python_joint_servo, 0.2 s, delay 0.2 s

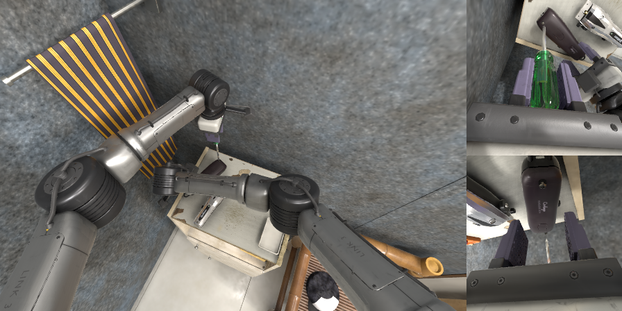R joints 58 -6 -89 59 32 -91 117, 558 55 67, 36 -37 -86, 72 70 1, 49. L joints 75 2 -80 55 73 -89 120, 625 -26 213, -1 -1 -100, -92 38 0, 28. Torso joints 535. Base. Head -10 60. Camera 226 -11 767, 49 -9 -87, -17 -98 0
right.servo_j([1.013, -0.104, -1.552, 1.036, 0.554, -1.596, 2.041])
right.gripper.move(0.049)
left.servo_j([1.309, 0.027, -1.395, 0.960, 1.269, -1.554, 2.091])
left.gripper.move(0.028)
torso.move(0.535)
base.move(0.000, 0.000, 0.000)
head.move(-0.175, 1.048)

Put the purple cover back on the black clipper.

right.servo_j([1.094, 0.080, -1.676, 1.320, 0.545, -1.359, 1.705])
right.gripper.move(0.000)
left.servo_j([1.312, 0.016, -1.394, 0.939, 1.269, -1.552, 2.081])
left.gripper.move(0.000)
